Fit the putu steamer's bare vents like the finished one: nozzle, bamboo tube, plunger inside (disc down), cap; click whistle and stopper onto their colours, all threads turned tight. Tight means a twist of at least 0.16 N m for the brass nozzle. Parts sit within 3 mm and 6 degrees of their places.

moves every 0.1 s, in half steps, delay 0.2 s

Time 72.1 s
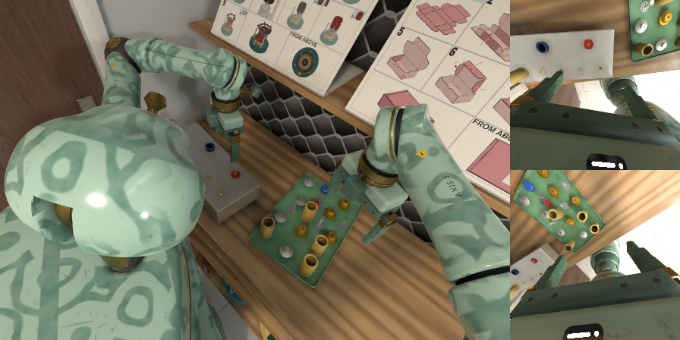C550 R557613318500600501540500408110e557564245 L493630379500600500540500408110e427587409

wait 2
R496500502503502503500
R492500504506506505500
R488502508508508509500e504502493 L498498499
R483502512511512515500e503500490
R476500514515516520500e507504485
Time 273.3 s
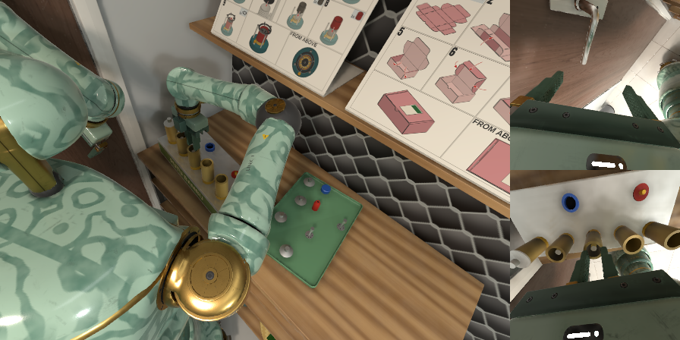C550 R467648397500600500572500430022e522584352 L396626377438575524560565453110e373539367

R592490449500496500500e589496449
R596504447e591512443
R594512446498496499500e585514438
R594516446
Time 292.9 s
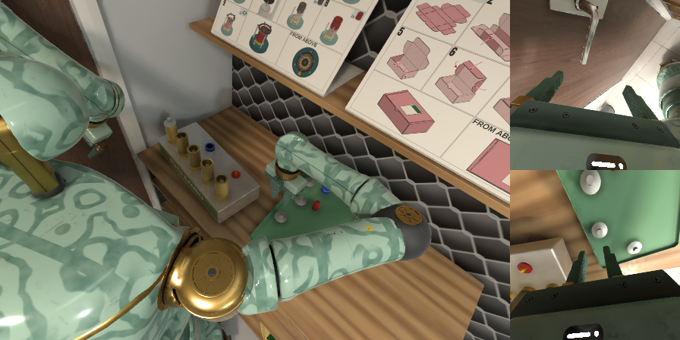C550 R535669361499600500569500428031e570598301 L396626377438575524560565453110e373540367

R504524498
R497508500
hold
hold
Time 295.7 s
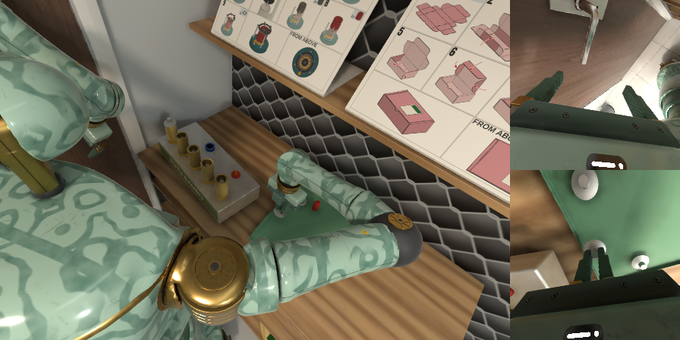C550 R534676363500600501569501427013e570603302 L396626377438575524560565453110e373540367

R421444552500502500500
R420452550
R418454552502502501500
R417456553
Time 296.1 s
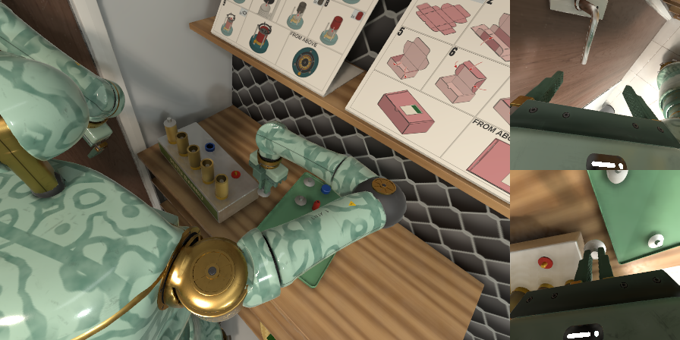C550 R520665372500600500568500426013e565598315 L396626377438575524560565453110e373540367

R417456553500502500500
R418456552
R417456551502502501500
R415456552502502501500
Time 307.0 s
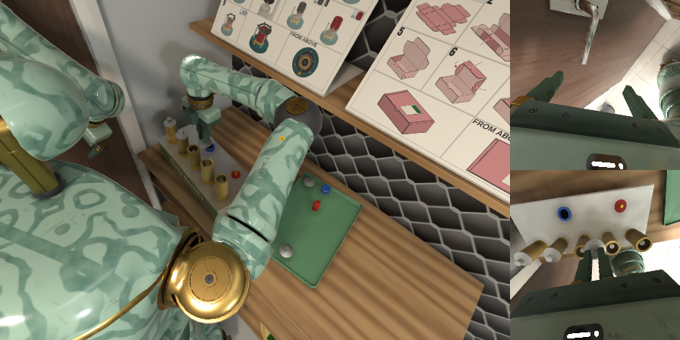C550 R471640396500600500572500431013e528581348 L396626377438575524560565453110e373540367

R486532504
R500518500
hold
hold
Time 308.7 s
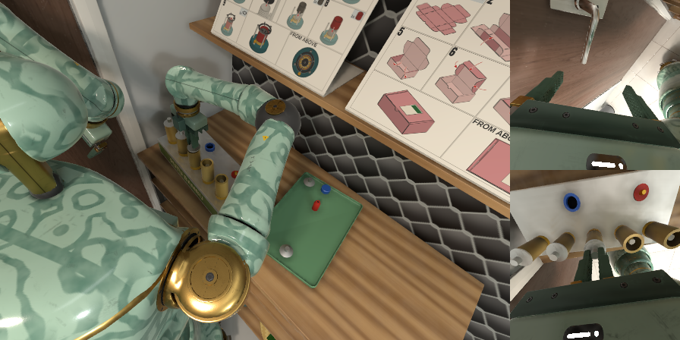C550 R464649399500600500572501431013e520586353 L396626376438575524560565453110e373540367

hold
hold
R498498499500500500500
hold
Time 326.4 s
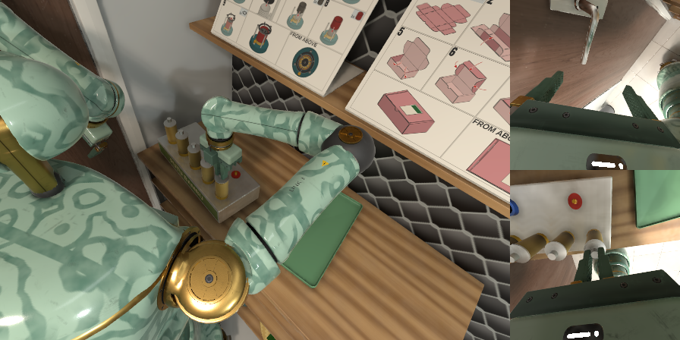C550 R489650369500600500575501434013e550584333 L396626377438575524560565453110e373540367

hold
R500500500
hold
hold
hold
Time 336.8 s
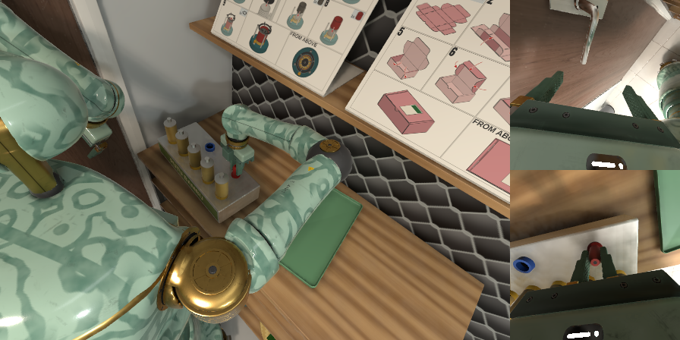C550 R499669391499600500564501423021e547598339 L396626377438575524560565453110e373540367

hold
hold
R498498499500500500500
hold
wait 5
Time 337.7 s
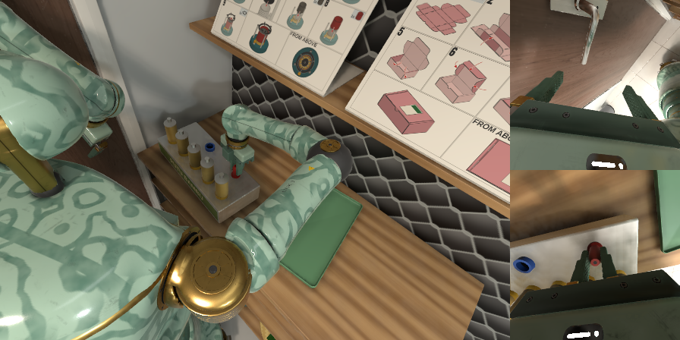C550 R499669391499600501564501423021e547598339 L396626377438575524560565453110e373540367

hold
R498498499500500500518
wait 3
R501494498
R501470498
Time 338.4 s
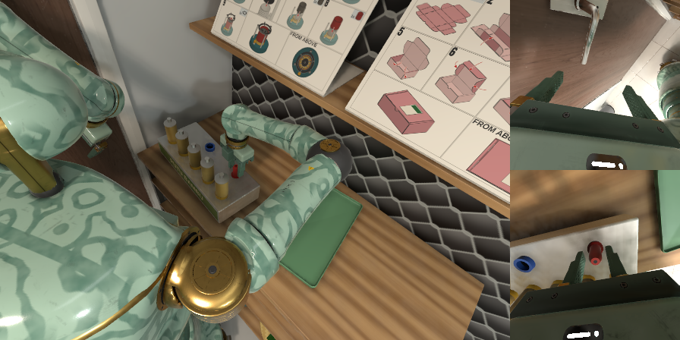C550 R499669391499600501564501423039e547598339 L396626377438575524560565453110e373540367

R507446498
R527432486
R553440471
R571480458
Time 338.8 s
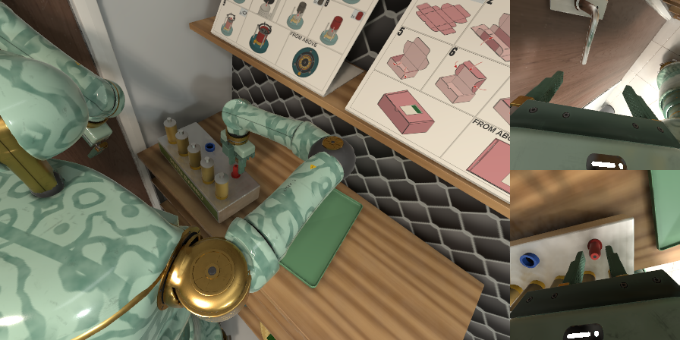C550 R500661390499600501564501424039e549592336 L396626377438575524560565453110e373540367

R582526451497500500510
R584556452
R581566458
R584562471
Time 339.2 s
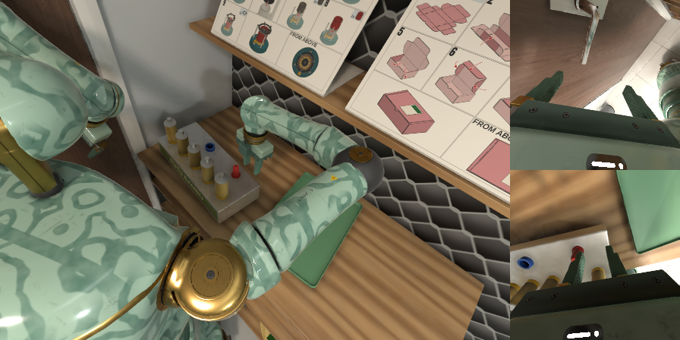C550 R514658383499600501564501424049e558592326 L396626377438575524560565453110e373540367

R591554484
R601544500
R604532513
R603522523
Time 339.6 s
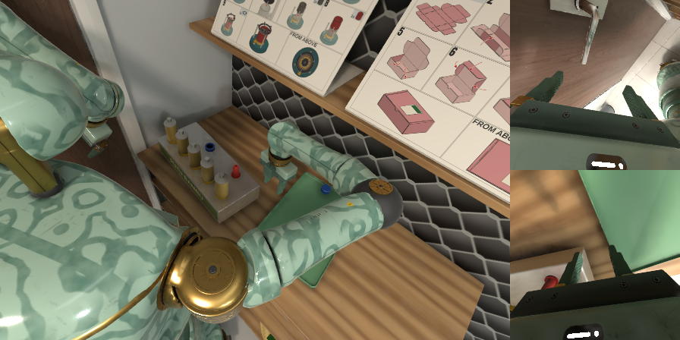C550 R532672376499600500564500424049e565601314 L396626377438575524560565453110e373540367

R606516528
R607510534
R604506537
R596504535
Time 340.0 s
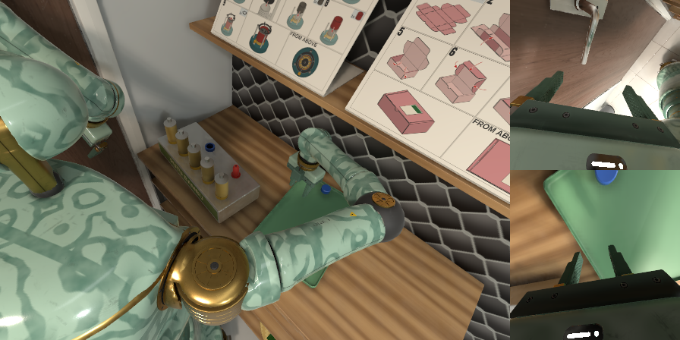C550 R558678381499600500564500424049e566606312 L396626377438575524560565453110e373540367

R583502532
R558500524
R534500515
hold
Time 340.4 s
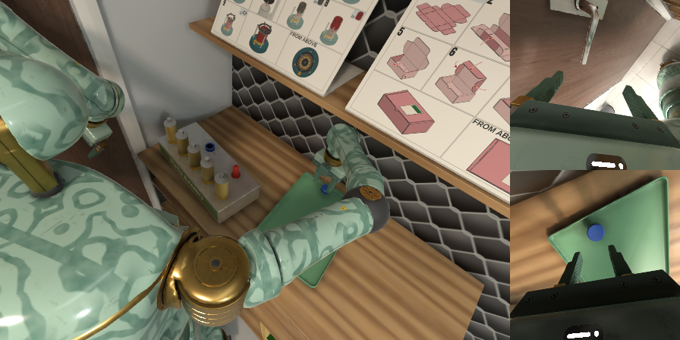C550 R578679388499600500564500423049e562609320 L396626377438575524560565453110e373540367

hold
R499498502
hold
R500498500
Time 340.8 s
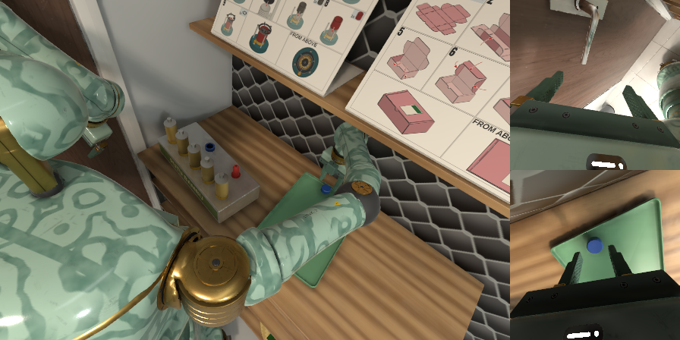C550 R581679389499600500564500424049e561610321 L396626377438575524560565453110e373540367

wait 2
R500502500
R500514500
R498528499
R498536499
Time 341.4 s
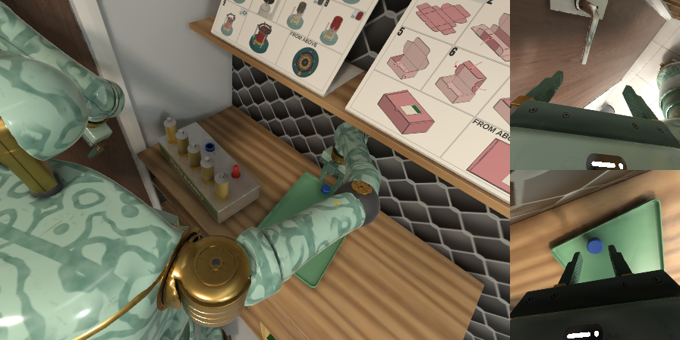C550 R581680389500600500564500423049e561610321 L396626377438575524560565453110e373540367

R498534499
R498526499
R500516500
R501508498
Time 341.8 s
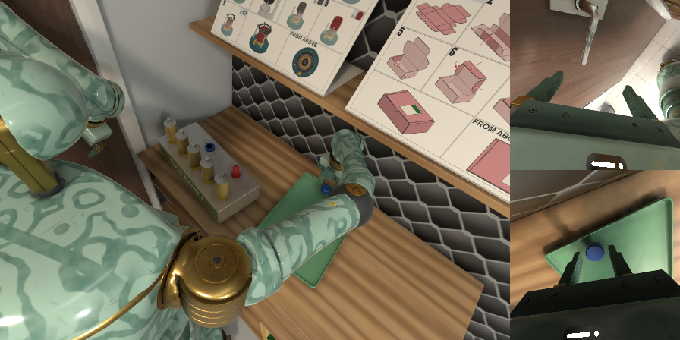C550 R581688389499600500564500423049e559614323 L396626377438575524560565453110e373540367

hold
hold
hold
R500498500500500500460
R500498500500500500460
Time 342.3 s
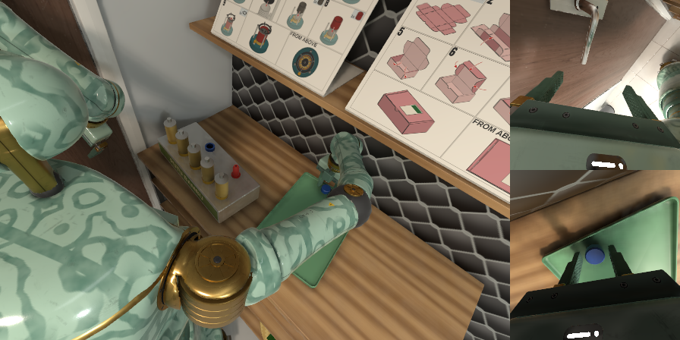C550 R581689389500600500564500423049e559615323 L396626377438575524560565453110e373540367

R498498499500500500466
R498498499
R497486500
R494464501
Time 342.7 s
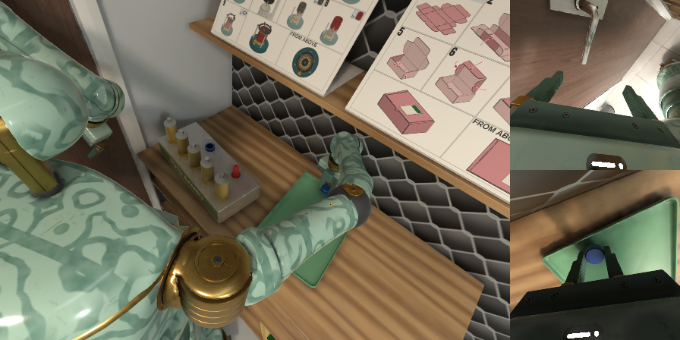C550 R581689389499600500564500423032e559615323 L396626377438575524560565453110e373540367

R476446504
R443438510e512458489
R416446514500500500500e507460495
R401462517e498472506
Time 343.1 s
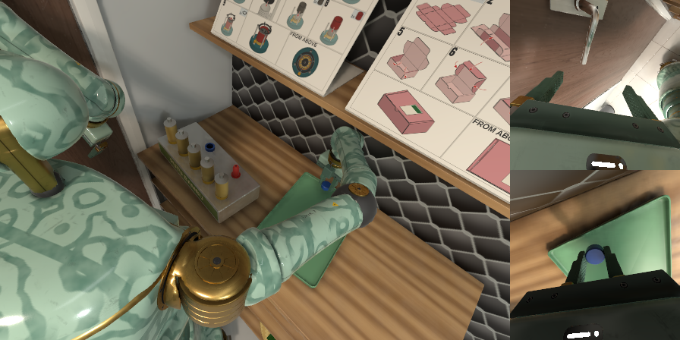C550 R577681390500600500564500423032e561609321 L396626377438575524560565453110e373540367

R392476517
R391484516
R389486518
R390488520
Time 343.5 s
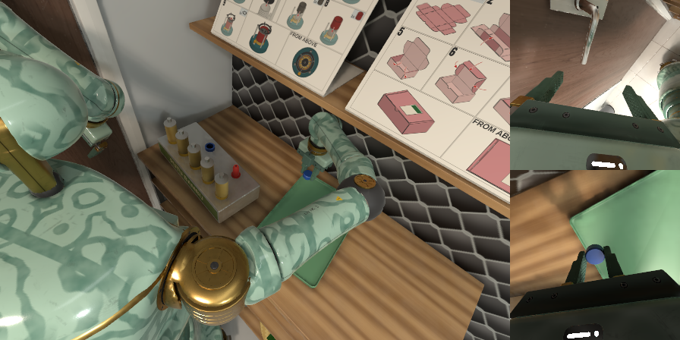C550 R556673394500600500564500423032e560604323 L396626377438575524560565453110e373540367

R391490519
R390490520
R391488522
R394486524
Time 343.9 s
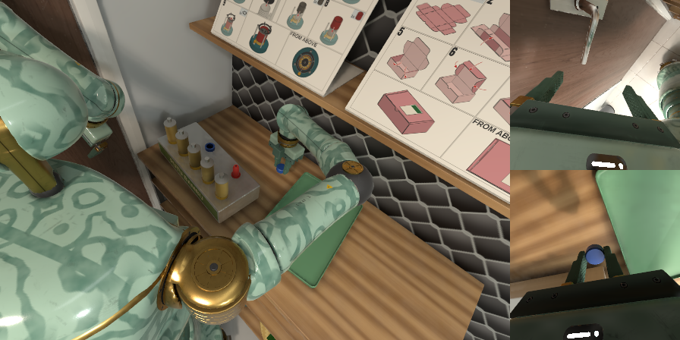C550 R532671398500600500564500423032e553602332 L396626377438575524560565453110e373540367

R393482526
R396478528
R401472532
R400466537
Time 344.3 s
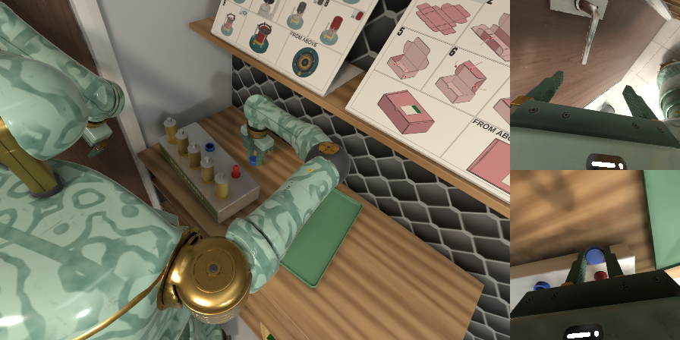C550 R511668403500600500564500423032e545600340 L396626377438575524560565453110e373540367

R403464542
R406466547
R414484548
R426514543
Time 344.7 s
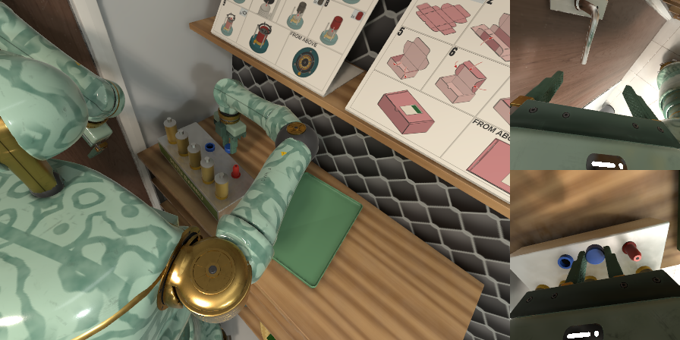C550 R490662411500600499564500423032e529597351 L396626377438575524560565453110e373540367

R450532529503500500500
R479534513
R497524503
hold
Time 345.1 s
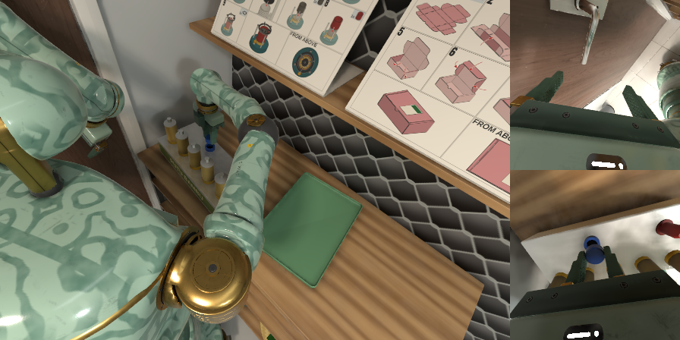C550 R474663420500600499564500423032e510600357 L396626377438575524560565453110e373540367

hold
hold
hold
hold
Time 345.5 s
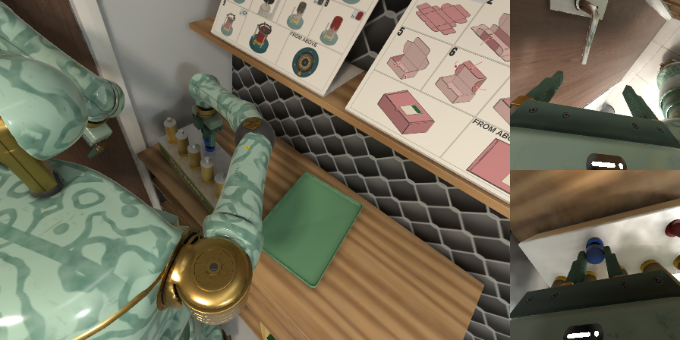C550 R474666420500600500564500423032e509602357 L396626377438575524560565453110e373540367

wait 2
R501500498
R503502500
R503508500
R500514500
R498514499
R500512500
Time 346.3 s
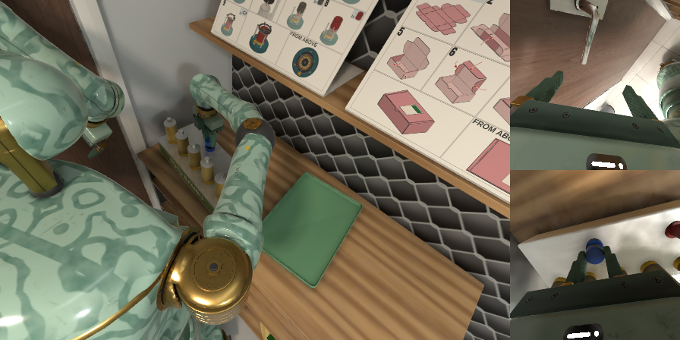C550 R474667420499600500564500423032e510603357 L396626377438575524560565453110e373540367

R501512498
R501512498
R500510500
R500514500
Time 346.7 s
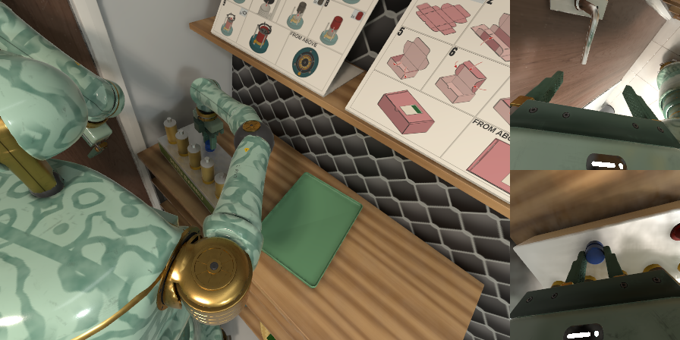C550 R474670420499600500564501423032e509605357 L396626377438575524560565453110e373540367

R500518500e496502502
R498522499
hold
hold
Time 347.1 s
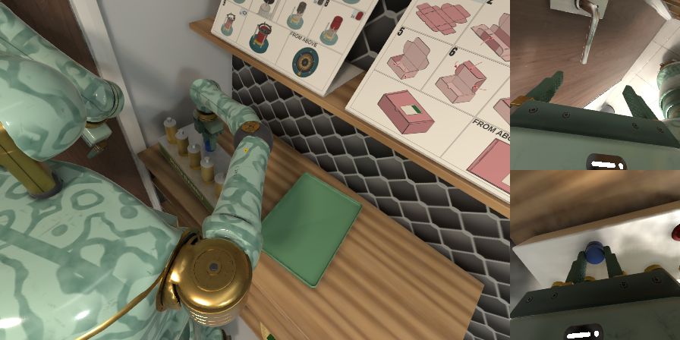C550 R474671420499600500564501423032e509604358 L396626376438575524560565453110e373540367

R501512498
R501504498
R501498498
R501496498
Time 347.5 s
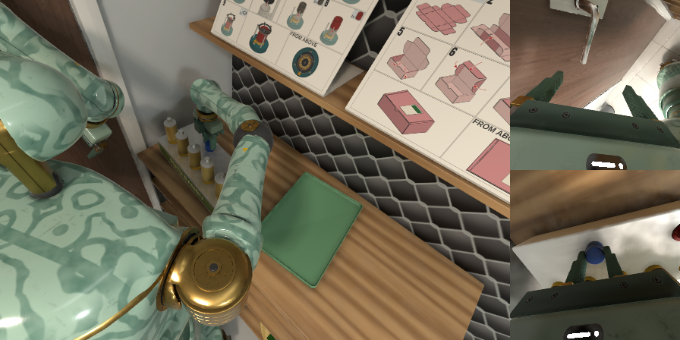C550 R474671420499600500564501423032e509604358 L396626377438575524560565453110e373540367

R500494500
hold
hold
R501498498
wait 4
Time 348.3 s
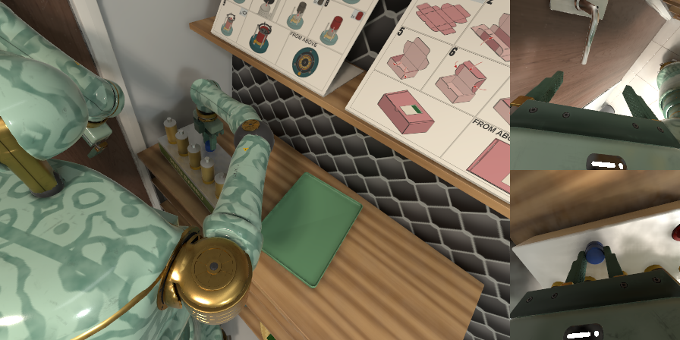C550 R474671420499600500564501423032e509604358 L396626377438575524560565453110e373540367

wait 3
R501498498500500500516
hold
hold
R498500499
R498494499
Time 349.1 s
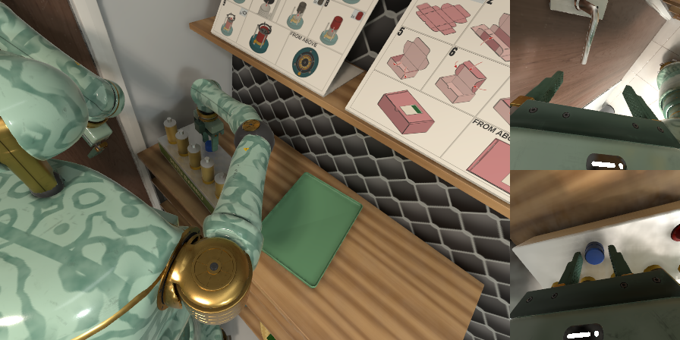C550 R474670420499600500564501423048e509604358 L396626377438575524560565453110e373540367

R500472497
R506450492
R524438471
R542438446
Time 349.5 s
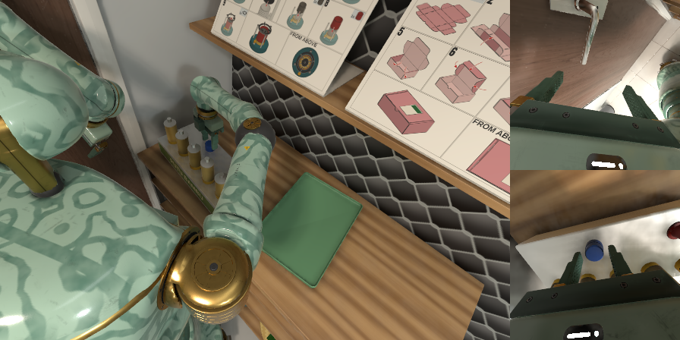C550 R475665420499600500564501423048e511601357 L396626377438575524560565453110e373540367

R556450429
R562466422
R566476417
R566482417
